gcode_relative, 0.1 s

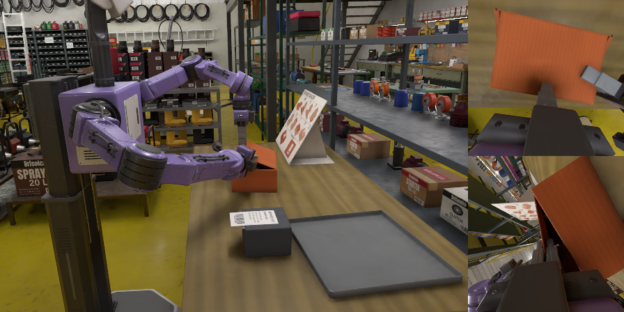R 527 -21 111, 41 89 -19, -38 -2 -92, 8. L 499 65 148, 0 0 -100, -13 -99 0, 0. Base. Camera 427 -1260 486, 3 96 -28, 100 -4 -3

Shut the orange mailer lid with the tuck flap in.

T1 G91 G1 X0.0 Y0.0 Z0.0 A0.0 B0.0 C0.0 S0.3
